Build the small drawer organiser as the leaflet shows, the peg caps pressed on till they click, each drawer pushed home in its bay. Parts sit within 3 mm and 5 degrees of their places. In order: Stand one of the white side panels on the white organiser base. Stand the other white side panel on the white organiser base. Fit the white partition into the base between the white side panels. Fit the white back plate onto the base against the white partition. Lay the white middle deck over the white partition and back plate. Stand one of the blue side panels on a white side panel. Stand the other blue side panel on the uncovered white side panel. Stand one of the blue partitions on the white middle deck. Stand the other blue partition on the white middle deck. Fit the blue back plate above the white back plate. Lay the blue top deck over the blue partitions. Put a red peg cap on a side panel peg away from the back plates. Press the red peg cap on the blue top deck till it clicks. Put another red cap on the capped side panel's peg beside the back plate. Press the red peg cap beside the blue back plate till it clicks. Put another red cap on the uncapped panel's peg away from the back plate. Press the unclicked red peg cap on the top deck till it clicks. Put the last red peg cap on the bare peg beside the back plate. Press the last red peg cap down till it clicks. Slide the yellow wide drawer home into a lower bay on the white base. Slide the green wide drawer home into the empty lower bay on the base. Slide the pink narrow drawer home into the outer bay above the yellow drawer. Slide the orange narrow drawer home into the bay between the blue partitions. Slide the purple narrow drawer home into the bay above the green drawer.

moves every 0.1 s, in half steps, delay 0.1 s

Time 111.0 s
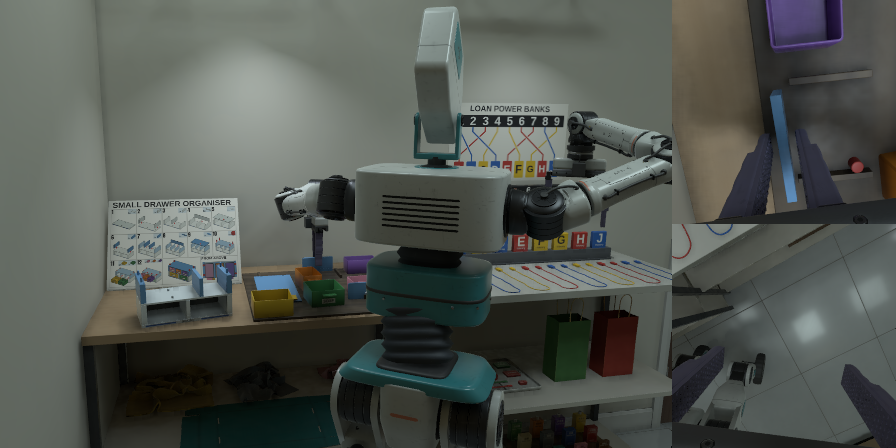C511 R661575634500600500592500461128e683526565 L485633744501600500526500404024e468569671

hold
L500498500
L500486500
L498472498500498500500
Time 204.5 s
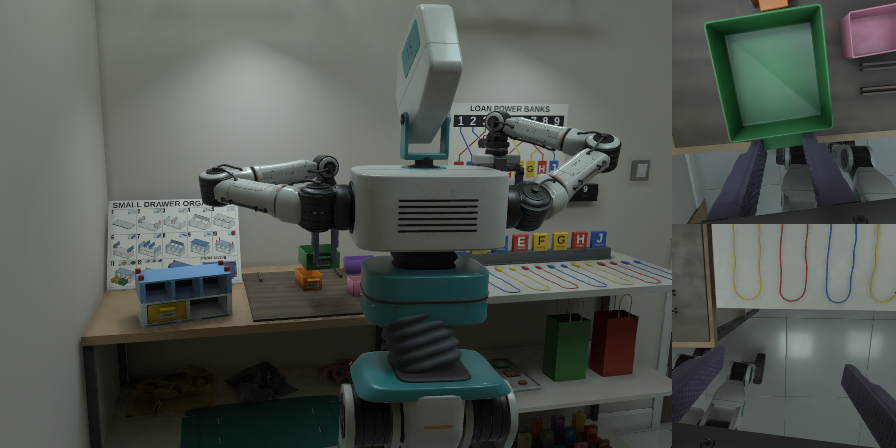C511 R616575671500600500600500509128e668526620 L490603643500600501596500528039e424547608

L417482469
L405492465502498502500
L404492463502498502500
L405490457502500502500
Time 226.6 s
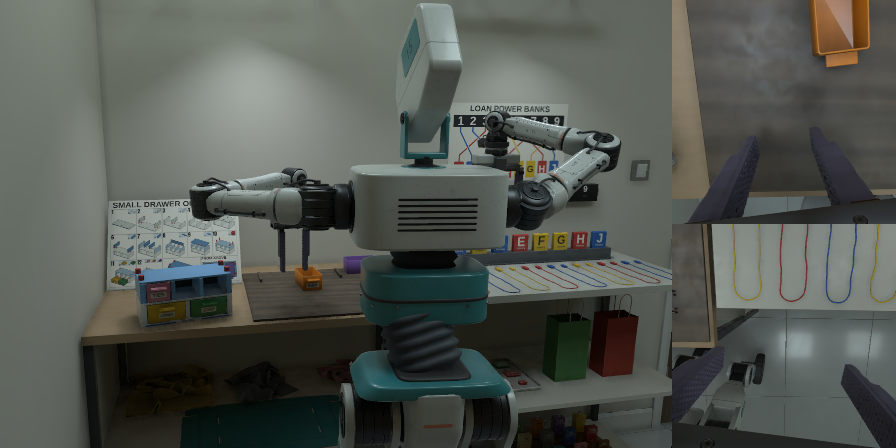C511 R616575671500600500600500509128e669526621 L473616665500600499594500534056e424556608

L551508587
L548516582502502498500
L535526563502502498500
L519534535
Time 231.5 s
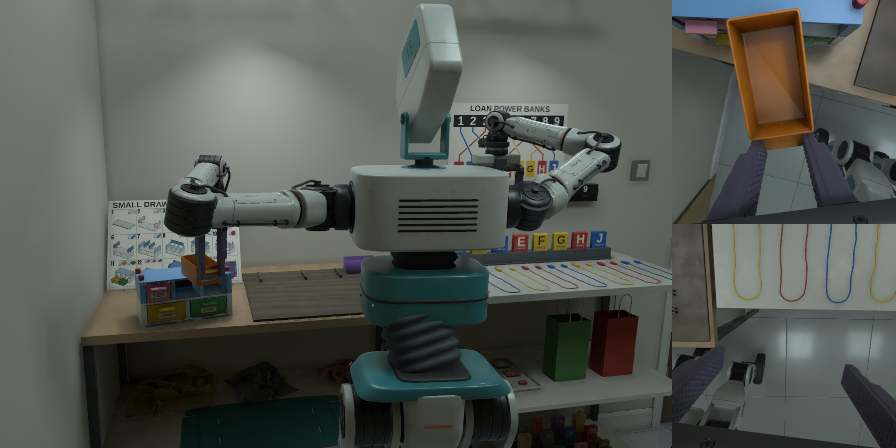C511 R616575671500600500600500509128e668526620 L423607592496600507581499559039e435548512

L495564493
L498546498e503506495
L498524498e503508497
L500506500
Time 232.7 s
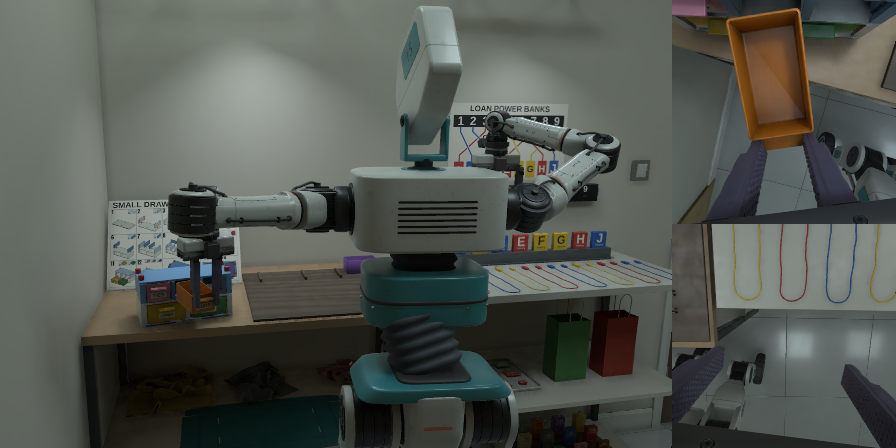C511 R616575671500600500600500509128e668526620 L420620593495600507581500559039e434548514

L494504511
L494500511
L500500508500502500500
L505500505500504500500
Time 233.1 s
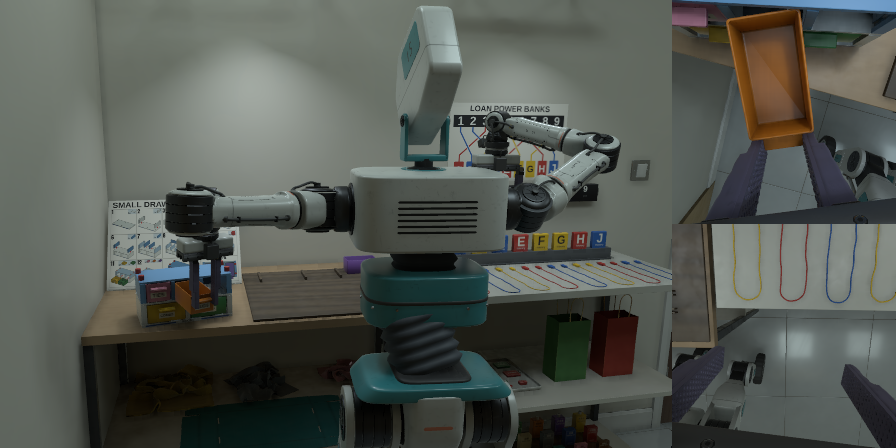C511 R616575671500600500600500509128e668526620 L419621595495600507581500559039e431548516

L496500499500512500500
L482498496500520500500
L480498500500518500500
L485498505500512500500
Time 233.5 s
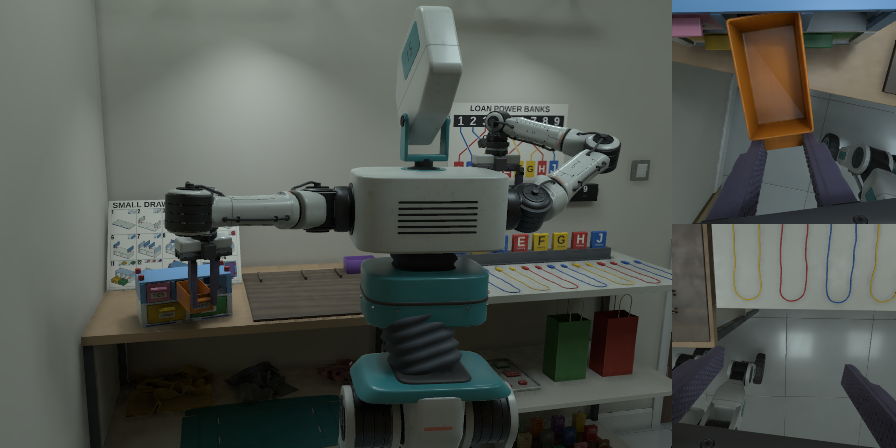C511 R616575671500600500600500509128e668526620 L417621595496600508586500551039e431548516

L491498502498506500500
hold
hold
L500500500
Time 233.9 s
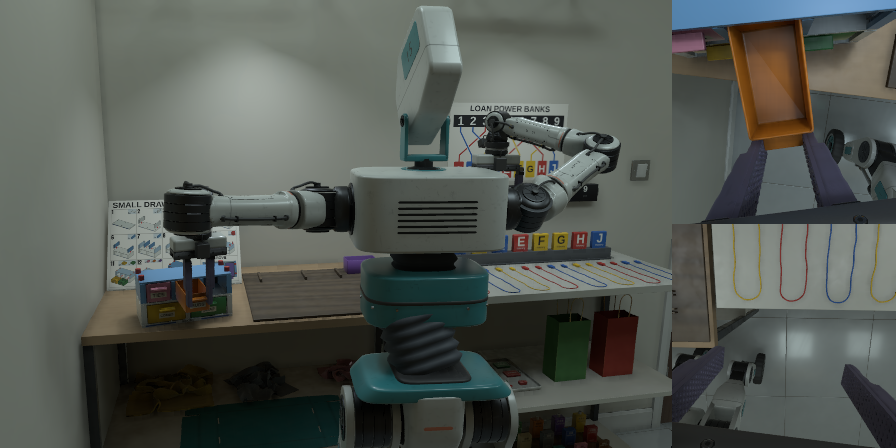C511 R616575671500600500600500509128e668526620 L415621595496600507588500547039e431548517

L500498502
L492496508497504497500
L484492515493506496500
L476490525491508496500
L471490539492508498500
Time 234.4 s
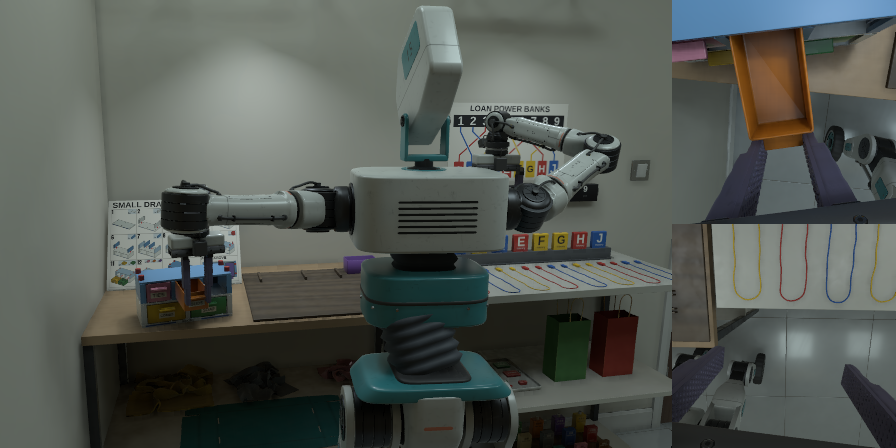C511 R616575671500600500600500509128e668526620 L413619598498600503590500544039e426548523

L470494555496504499500e459514565
L467498565
L470500563
L476502552
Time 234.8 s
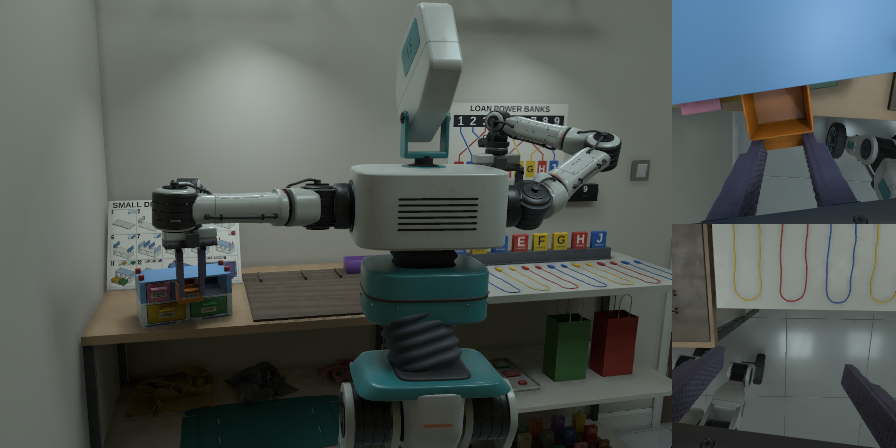C511 R616575671500600500600500509128e669525620 L406618610500600500591500542039e418550537

L484498537
L489498522
hold
hold
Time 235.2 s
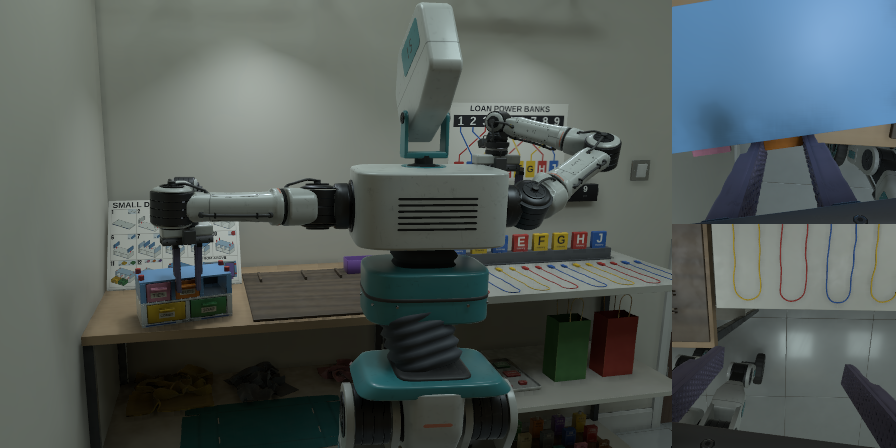C511 R616575671500600500600500509128e669525620 L403618617499600500591500542039e416550542

L500500500
hold
L500500500500500500513
hold
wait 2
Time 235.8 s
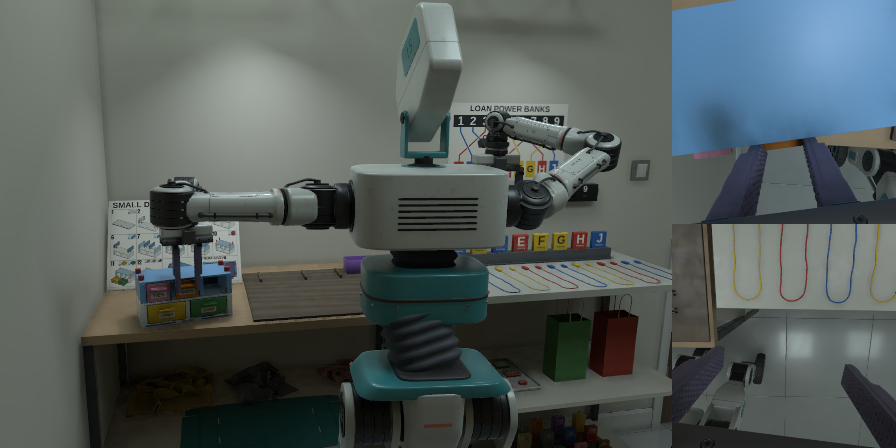C511 R616575671500600500600500509128e669525620 L403618617499600500591500542039e416550542

hold
hold
L500498498
L504490491
L508476483500500500504
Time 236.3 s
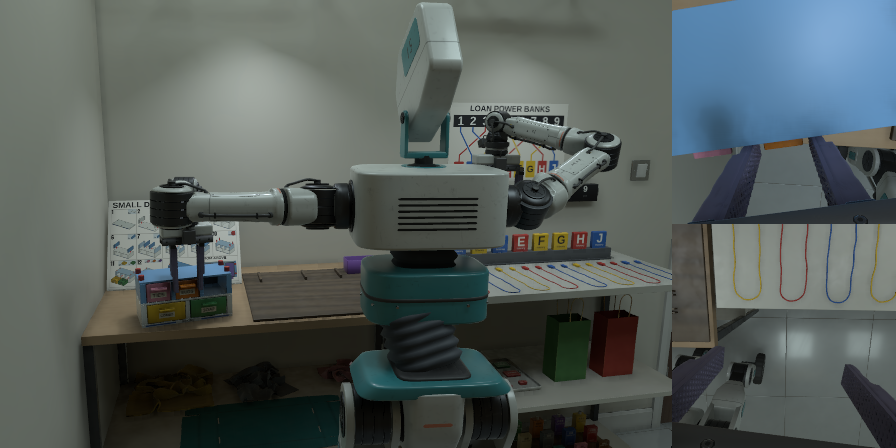C511 R616575671500600500600500509128e669525620 L403618617499600500591500542052e416550542

L506452491500494500500
L502432509498484498500
L501436535498466498500e486508544
L498454555500448500500e482510564
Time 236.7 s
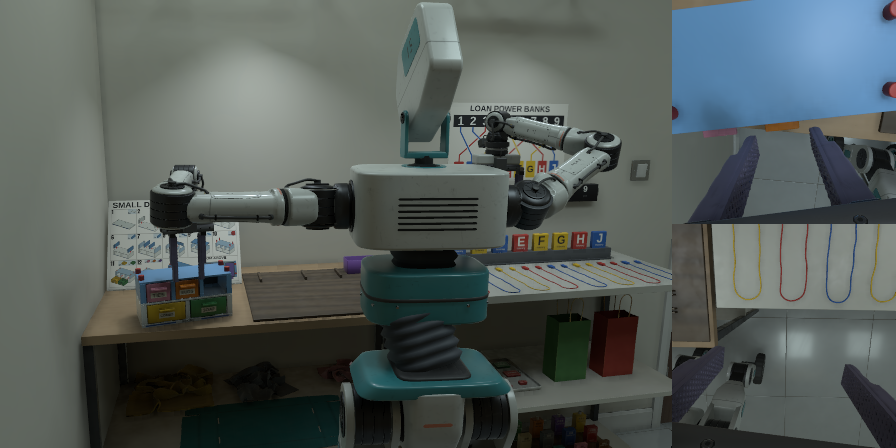C511 R616575671500600500600500509128e668526620 L404606617500600501587500550056e415551545

L497474563498438500500e483510570
L496488565500434500500
L498500565500434500500
L498506565500436500500
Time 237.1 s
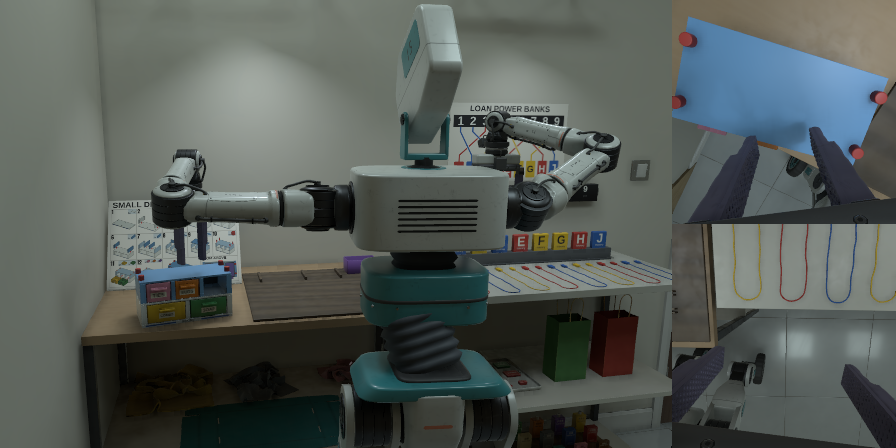C511 R616575671500600500600500509128e668526620 L404601630500600500555500584056e413552560

L496508565500436500500
L496508565500434502500
L498506565502434502500
L496506565502436502500
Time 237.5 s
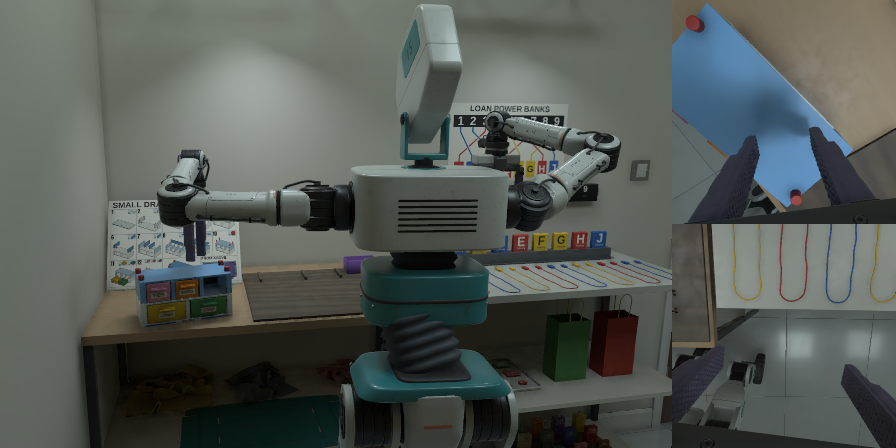C511 R616575671500600500600500509128e668526620 L403603645500600499508501600056e413554574

L496506565502436500500
L498508565502436500500e511500564
L496510565500436500500e513496562
L496512565500436500500
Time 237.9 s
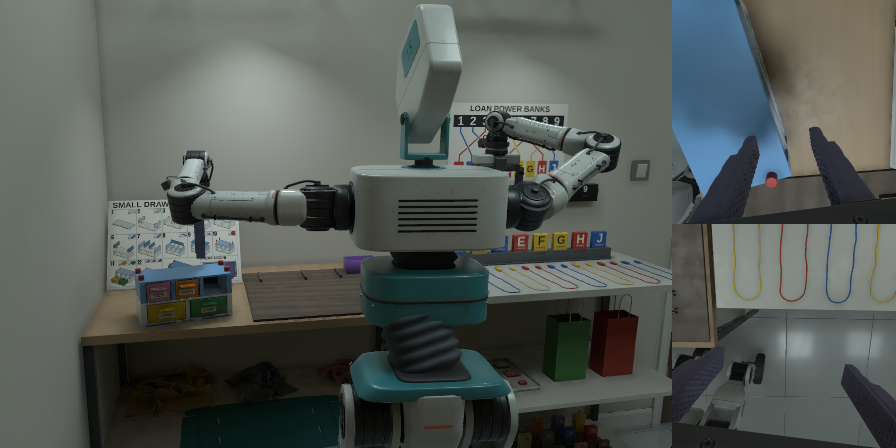C511 R616575671500600500600500509128e668526620 L403605659501600500461500592056e415555589

L496520565502434502500
L498530565502436502500
L498548557500444500500
L498562545500456500500
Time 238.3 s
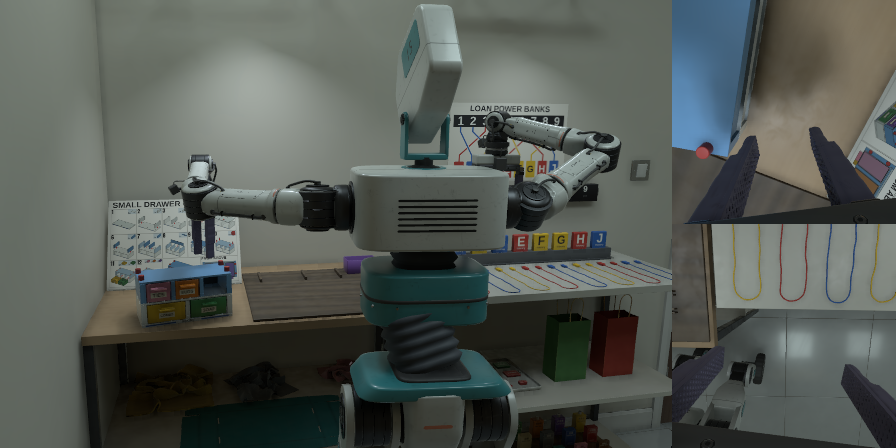C511 R616575671500600500600500509128e668526620 L402610673501600500422500563056e421556603

L496560526502474502500
L497544512502490502500
L500522502
hold
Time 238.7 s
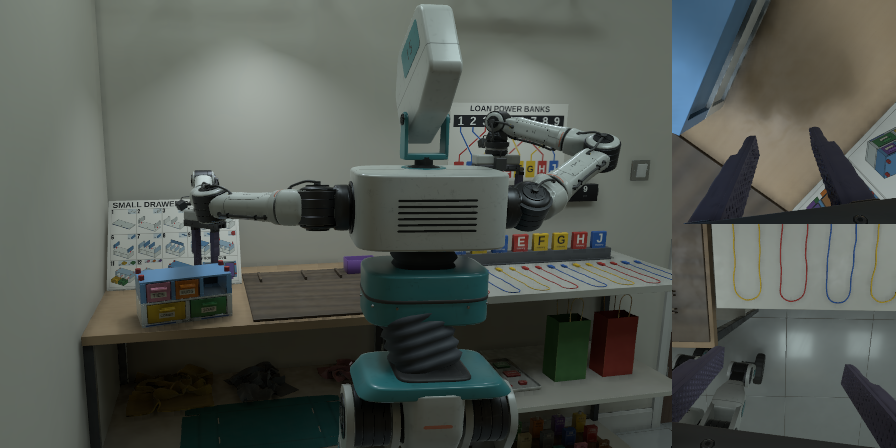C511 R616575671500600500600500509128e668526620 L402621678500600500413500549056e423559606

L500500500
hold
hold
B500500494
B500500484
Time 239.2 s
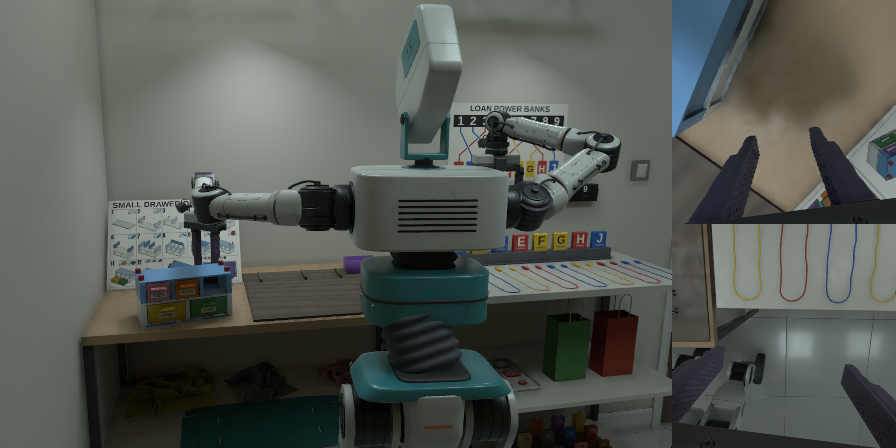C511 R616575671500600500600500509128e669526620 L402622678500600500413500549056e423560606

L502498500500498500500 B500500473
L503498503 B500500463
R502500498 L502500502500500500500 B500500454
B500500445
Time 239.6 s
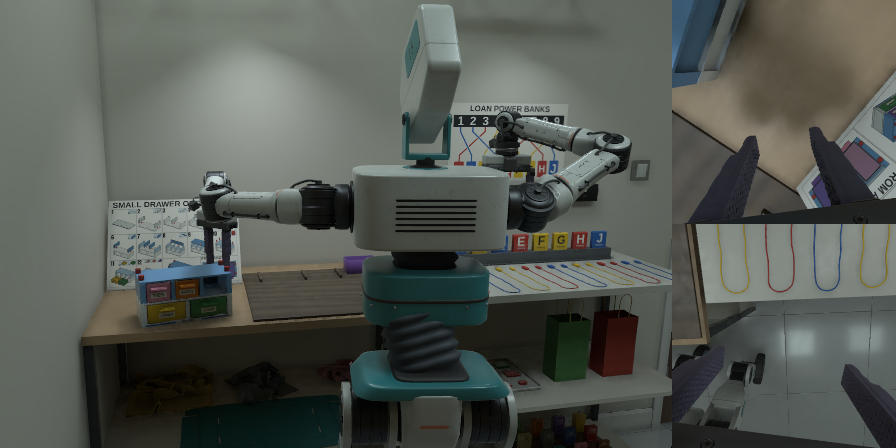C511 R626575665500600500600500500128e675526607 L414622691500600500417500556056e429560620

L502500500 B500500437
R502500500 B500500431
B500500427
B500500424
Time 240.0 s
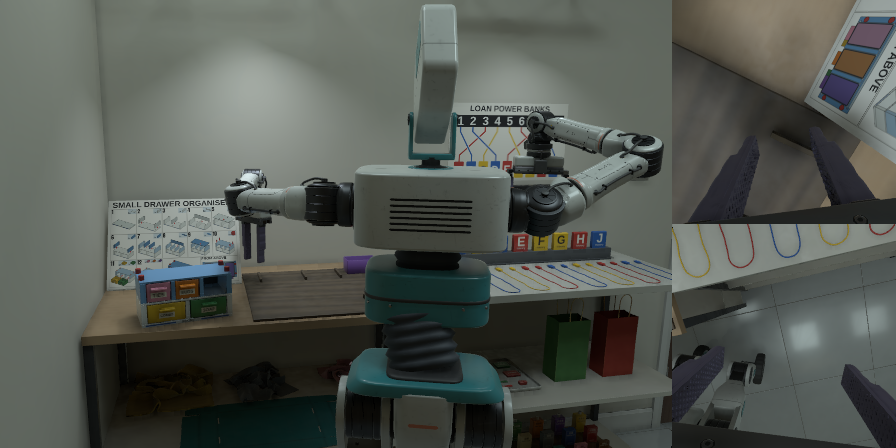C511 R646575648500600500598500480128e682526580 L443622716500600500430500572056e444560644

R500500498 B500500422
B500500422
B500500423
B500500426
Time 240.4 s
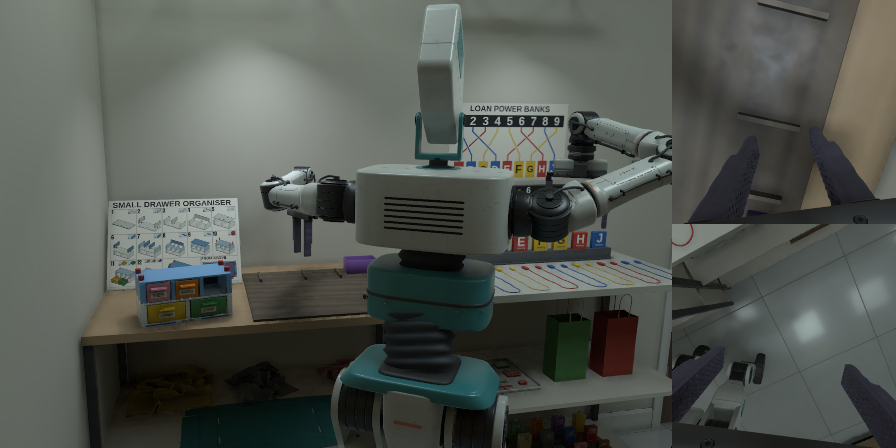C511 R664575623500600500591500458128e683526549 L482622737500600500449500586056e467560667

B500500431
B500500438
B500500446
R498500502 B500500454
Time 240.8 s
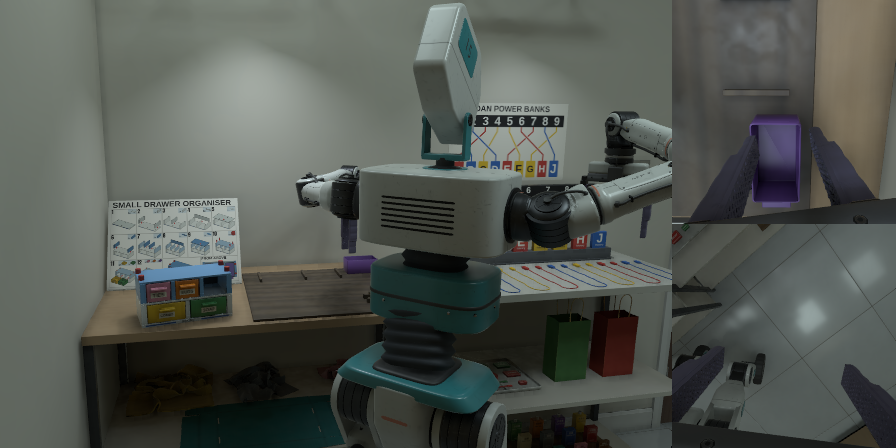C511 R674575599500600500580500440128e678526523 L520622747500600500468500595056e489560681

B500500463
R500500502 L498500502 B500500474
B500500485
R499500504 L496500501
